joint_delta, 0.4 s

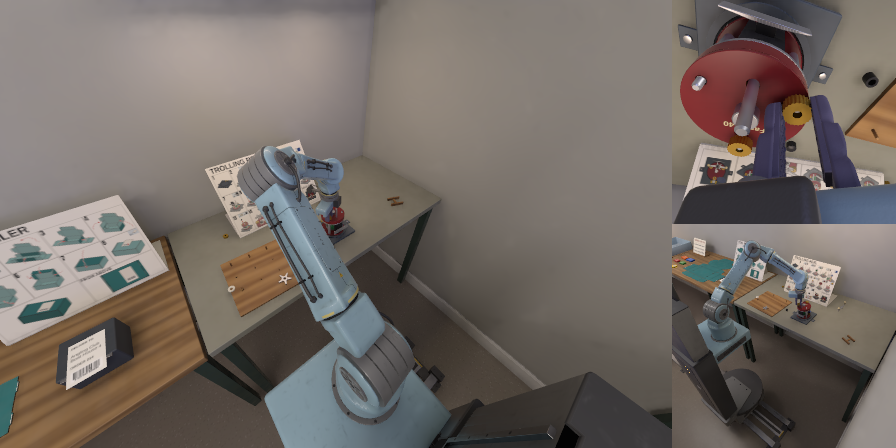R joints -5 53 -54 96 31 68 66, 544 -250 917, 0 0 -100, -49 87 0, 19. Torso joints 521. Base. Camera 5 134 1512, 57 -44 -70, -61 -79 0

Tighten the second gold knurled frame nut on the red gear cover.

R443577364516580606902491 B500500500
